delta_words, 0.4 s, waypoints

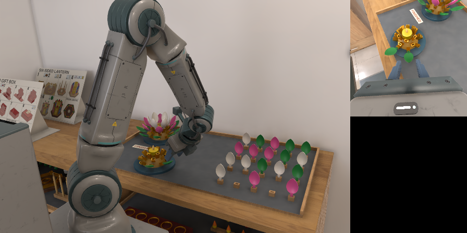R -30 474 946, -40 76 51, 77 -2 63, 40. Base. Camera 568, -2 33 94, 100 5 0

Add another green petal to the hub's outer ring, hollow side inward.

R right 52 up 8 near 10 tipnear 7 ccw 20 tipright 9 B500500500
